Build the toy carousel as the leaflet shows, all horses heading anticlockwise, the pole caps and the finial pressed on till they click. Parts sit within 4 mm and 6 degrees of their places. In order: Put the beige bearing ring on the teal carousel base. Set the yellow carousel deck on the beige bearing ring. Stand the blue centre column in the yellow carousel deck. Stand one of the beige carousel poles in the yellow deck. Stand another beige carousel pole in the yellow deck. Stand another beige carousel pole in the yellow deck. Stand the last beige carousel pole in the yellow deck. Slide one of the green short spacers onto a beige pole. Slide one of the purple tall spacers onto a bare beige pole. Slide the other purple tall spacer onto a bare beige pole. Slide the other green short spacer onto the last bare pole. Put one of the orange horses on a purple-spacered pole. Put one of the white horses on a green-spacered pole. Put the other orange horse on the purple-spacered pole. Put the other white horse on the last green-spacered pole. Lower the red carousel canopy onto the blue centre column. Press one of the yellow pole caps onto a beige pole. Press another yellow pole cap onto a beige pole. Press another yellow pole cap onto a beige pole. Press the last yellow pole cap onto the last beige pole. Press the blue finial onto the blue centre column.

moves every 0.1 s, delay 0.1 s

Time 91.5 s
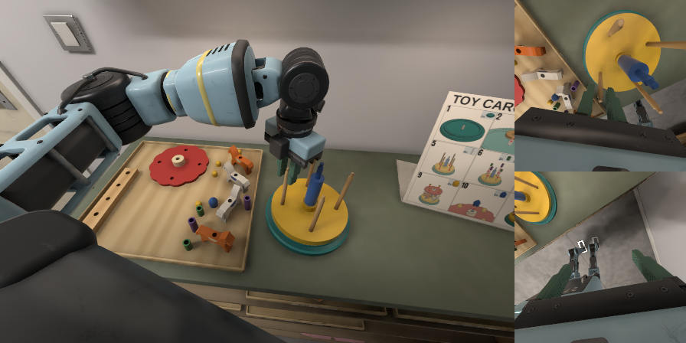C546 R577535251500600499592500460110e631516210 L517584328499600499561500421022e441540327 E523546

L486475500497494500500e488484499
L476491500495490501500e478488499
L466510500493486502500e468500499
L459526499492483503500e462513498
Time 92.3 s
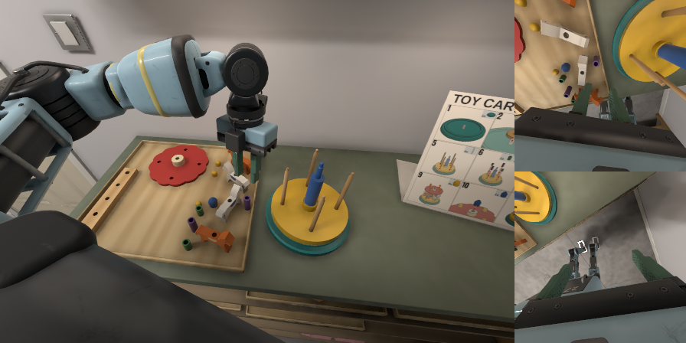C546 R576534250499600499592500460110e631516210 L490590327496598481587494451032e414543324 E523546

L454535499491481506500
L456533499492483506500
L461528499493485506500
L470522499495488505500
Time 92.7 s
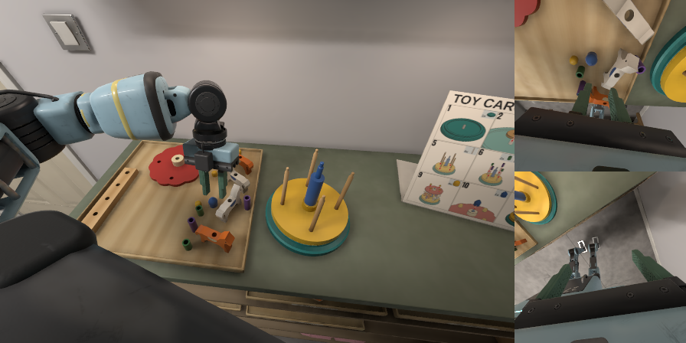C546 R576534250499600499592500460110e631516210 L470604327495594467597497477032e399550318 E523546

L481515500496492504500
L490508500498496502500
L496503500
hold
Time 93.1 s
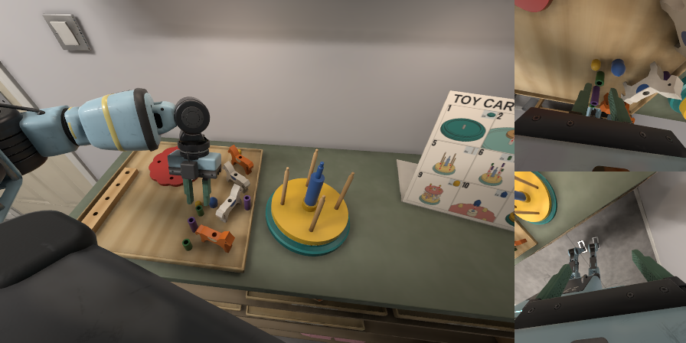C546 R576534250499600499592500460110e631516210 L463609327494592462599501487032e396551316 E523546

hold
hold
hold
L500504500e501497501
L500508500
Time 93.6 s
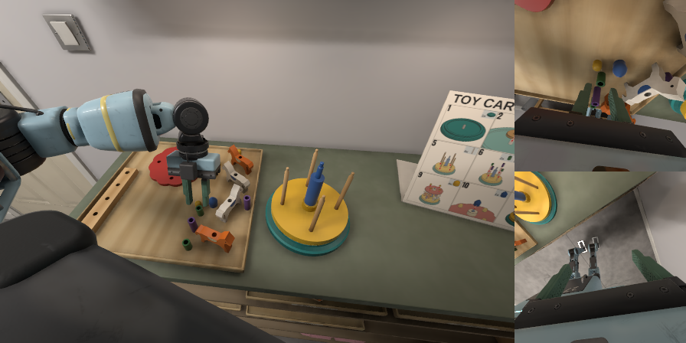C546 R576534250500600499592500460110e631516210 L463610327494592462599501487032e396551316 E523546

L500512500
L499515499
L500514500
L500510500
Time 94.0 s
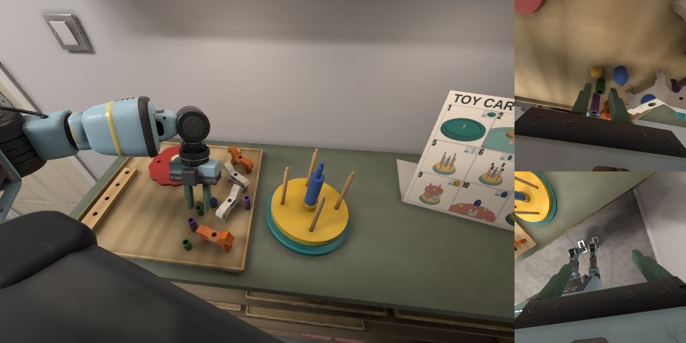C546 R576534250500600499592500460110e631516210 L463616326494592462599501487032e396552316 E523546

L500505500
hold
hold
L500500500500501500476
hold
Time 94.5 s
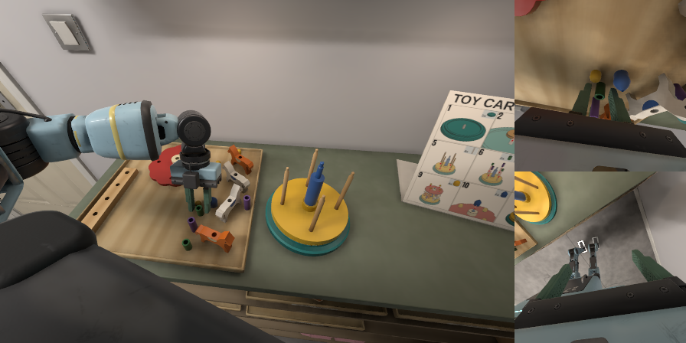C546 R576534250500600499592500460110e631516210 L463617326494592462599501487031e396553316 E523546

L500500500500500500500
hold
hold
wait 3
L502494500
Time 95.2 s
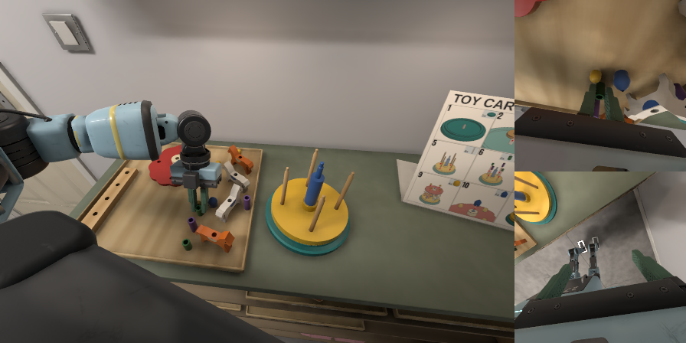C546 R576534250500600499592500460110e631516210 L462617326494592462599501487017e396553316 E523546

L505486500500499500500
L513475501500498500500
L522467501500497500500
L534462501500495500500
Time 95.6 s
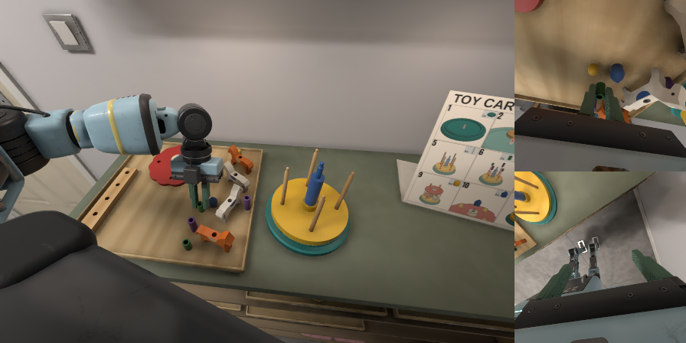C546 R576534250500600499592500460110e631516210 L467609327495593462599501489017e399550318 E523546

L543459501500494500500e533484516
L548458501500493500500e538482516
L550459501500493500500e540482514
L550460501500493500500e543482512
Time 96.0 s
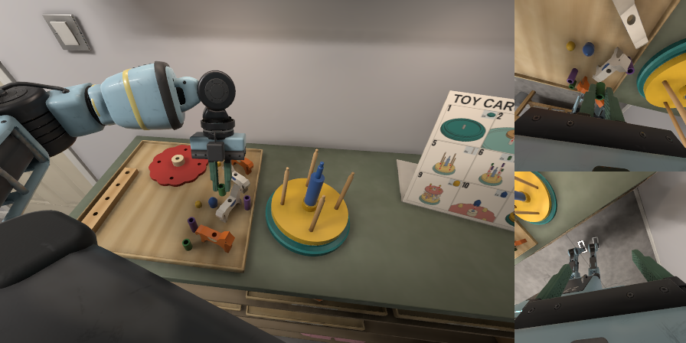C546 R576534250500600499592500460110e631516210 L485592327498593462600501498017e415543324 E523546

L550460501500493500500e544481509
L549462501500493499500e544481506
L545469501500494499500e542484503
L537479501500495500500e534488500
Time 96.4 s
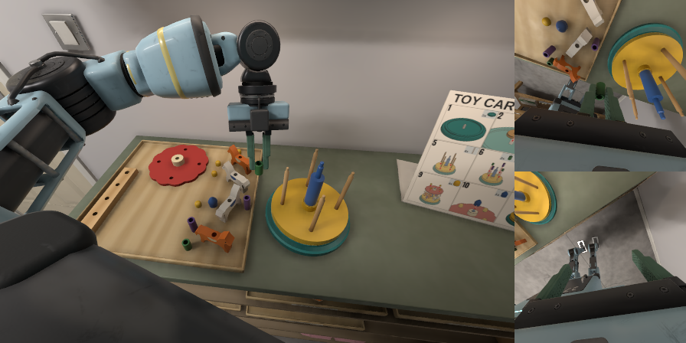C546 R576534250500600499592500460110e631515210 L507575328502593462600501508017e434535327 E523546

L526491501500496500500e523493499
L515500501
L506506501500499499500
L501505500
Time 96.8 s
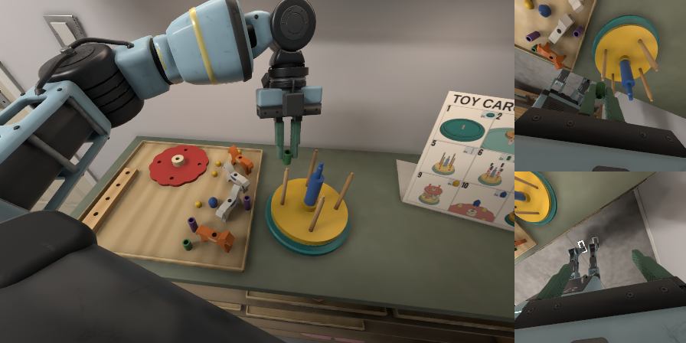C546 R576535250500600499592500460110e631516210 L517572328504593462599501513017e441534327 E523546

hold
hold
hold
hold
hold
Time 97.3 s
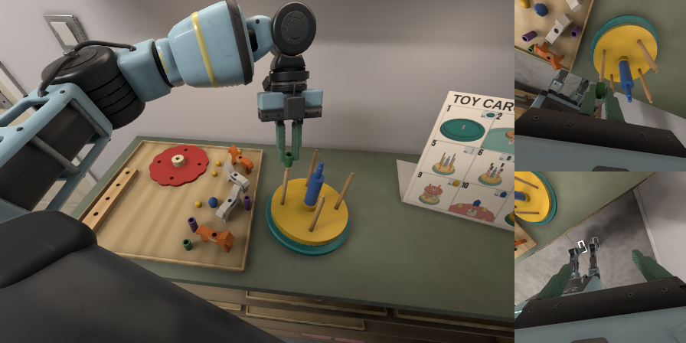C546 R576535250500600499592500460110e631516210 L517573328505593462599501513017e441534327 E523546

L500501500
L501503500
L501505500499500500500
L500505499
L500505499
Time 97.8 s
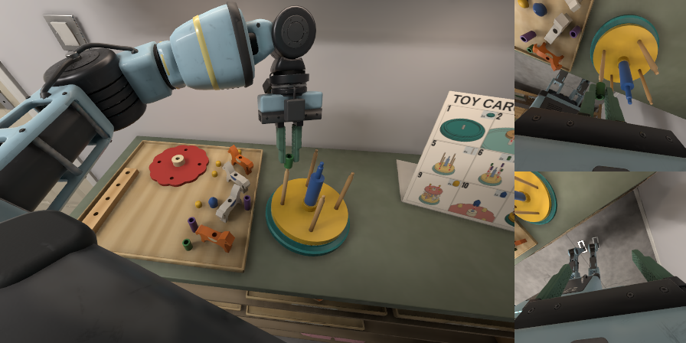C546 R576535250500600499592500460110e631516210 L517574328504592462599501513017e441535327 E523546

L500505500
L500505500
L500505500
L500505500
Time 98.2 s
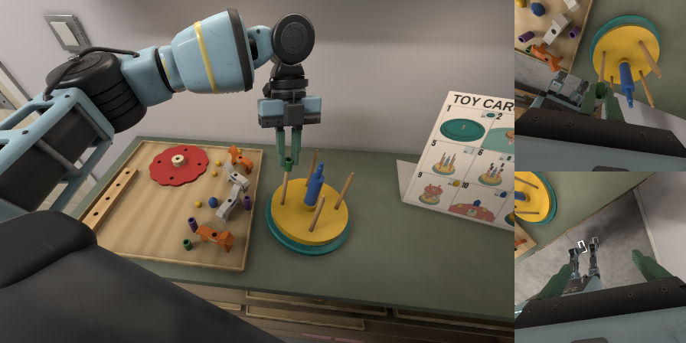C546 R576535250500600499592500460110e631516210 L517577328504592462599501513017e441537327 E523546

L500505500
L500505500
L500504500
L500503500
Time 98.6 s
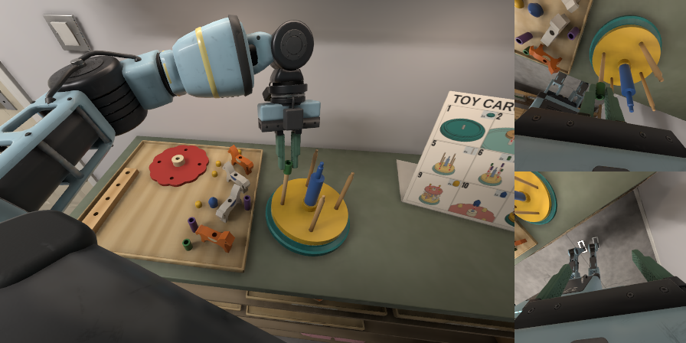C546 R576535250500600499592500460110e631516210 L517579328505592462599501513017e441538327 E523546

L500502500
hold
hold
L500504501
L500508501
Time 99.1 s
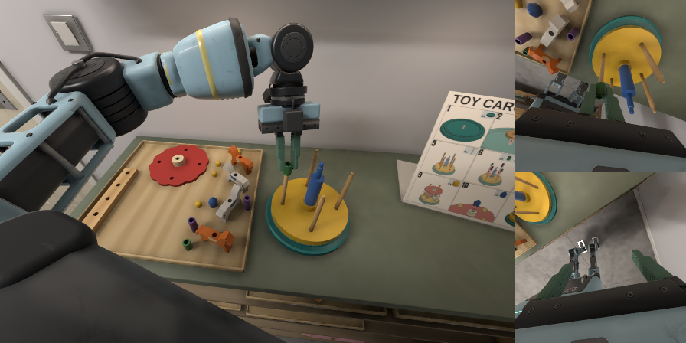C546 R576535250500600499592500460110e631516210 L517579328505592462599501513017e441538327 E523546

L500514500
L500520500
L500526500
L500529500
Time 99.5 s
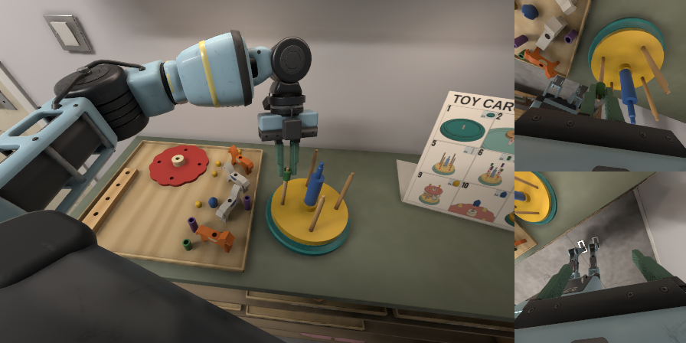C546 R576535250500600499592500460110e631516210 L517587328505592462599501513017e440543328 E523546

L500530500
L500530500e499511500
L500528500
L500525500
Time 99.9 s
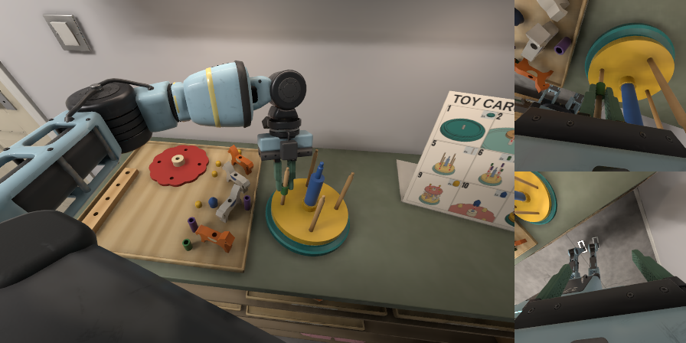C546 R576534250500600499592500460110e631516210 L517599328504592461599501513017e440548327 E523546

L499520500
L500514500
L500507500
L500503500
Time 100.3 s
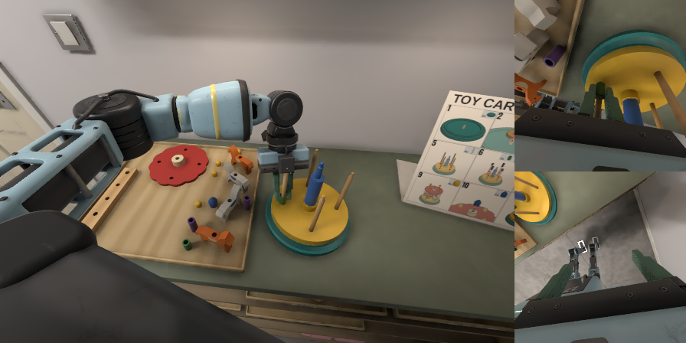C546 R576534250500600499592500460110e631516210 L517607328505592461599501513017e440551327 E523546

hold
hold
L500500500500500501514
L500500500500500501513
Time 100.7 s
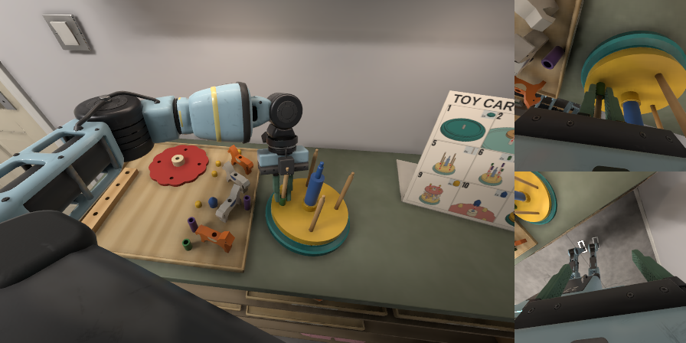C546 R576534250500600499592500460110e631516210 L517607328504592462599501513017e440551327 E523546

hold
hold
hold
L500494500
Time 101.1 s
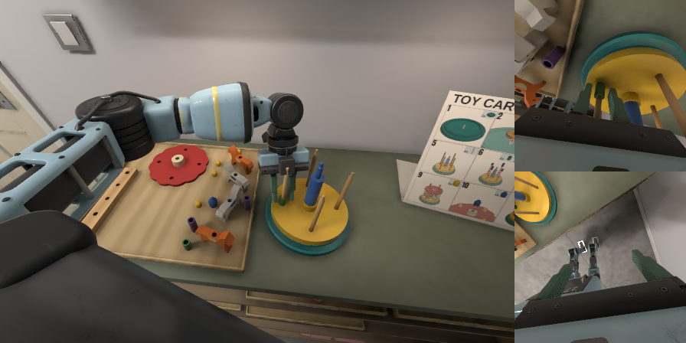C546 R576534250500600499592500460110e631516210 L517607328504592462599502513030e441551327 E523546

L500486500
L500472500
L500459500
L500448500e499473500
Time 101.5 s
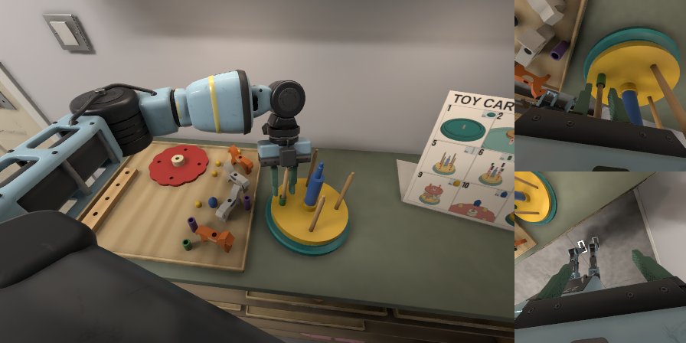C546 R576534250500600499592500460110e631516210 L517596328504592462599501514030e440546327 E523546

L500443499500500500503e500469499
L495449498500499500500
L488461496
L476483494500497500500
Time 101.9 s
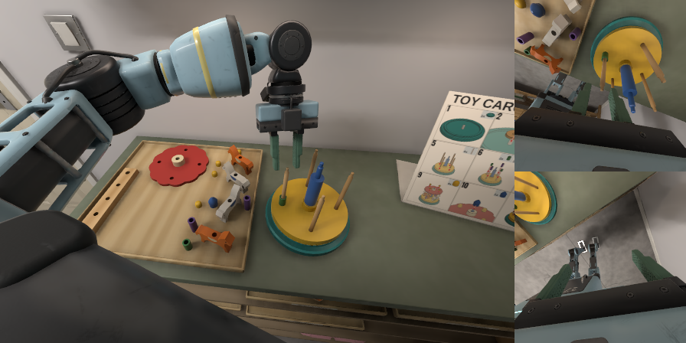C546 R576535250499600499592500460110e631516210 L514575327504592462599501515033e438536327 E523546

L466502492500495500500
L457520491499494500500
L451529489500494500500
L449534488500494500500e444514486
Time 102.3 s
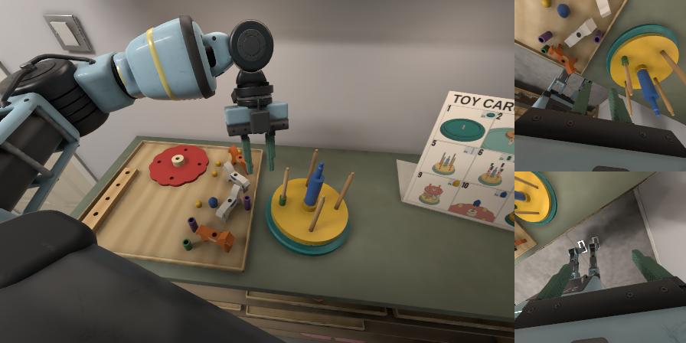C546 R576535250499600499592500460110e631516210 L497581323508593463597501523033e418540325 E523546

L450534488500494500500
L450534488500493501500
L450533489500493501500
L455530490499494500500
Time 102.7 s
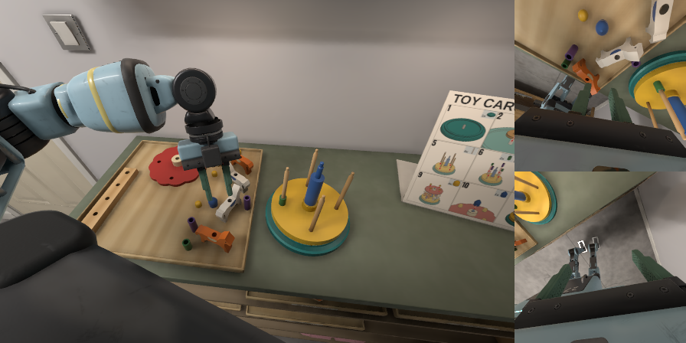C546 R576534250499600499592500460110e631516210 L475596318511593464595501533033e394546315 E523546

L461526491499495500500
L471520493500496500500
L482512496
L492506499
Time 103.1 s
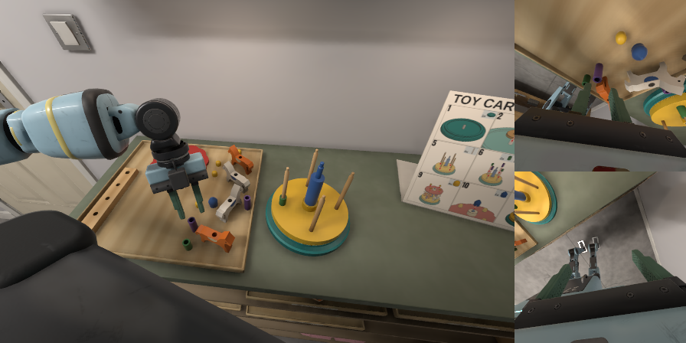C546 R576534250500600499592500460110e631516210 L462604315514593465593501538033e382548306 E523546

L498502500
hold
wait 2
L500502500
L500505500
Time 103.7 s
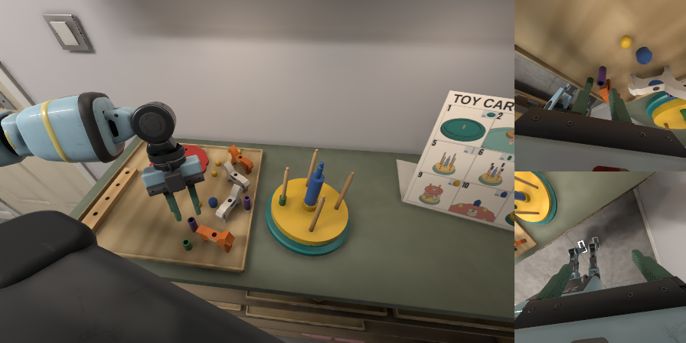C546 R576534250500600499592500460110e631516210 L461605315513593465593501538033e382548306 E523546

L500509500
L501512500
L500514500
L500513500
